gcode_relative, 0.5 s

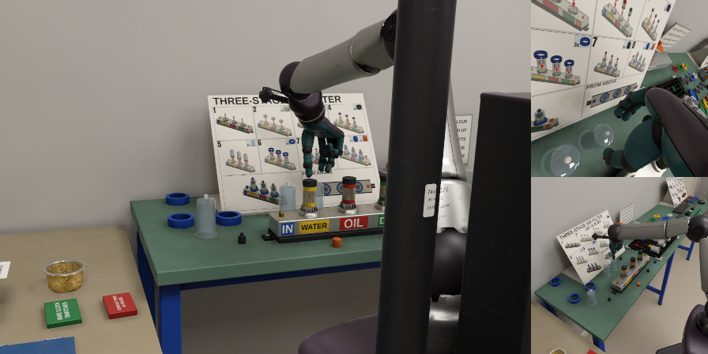R 642 -139 115, 0 0 -100, 49 -87 0, 51, tips 15 14 124, 23 79 125, 6 80 125, -10 40 66, -21 39 59. Base. Camera -508 519 409, 88 -41 -23, -41 -91 2

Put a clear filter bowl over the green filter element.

G91 G1 X0.2 Y-0.1 Z-11.7 A0.0 B0.0 C0.0 S49.3
M100 (thumb) 0.5 1.1 0.0
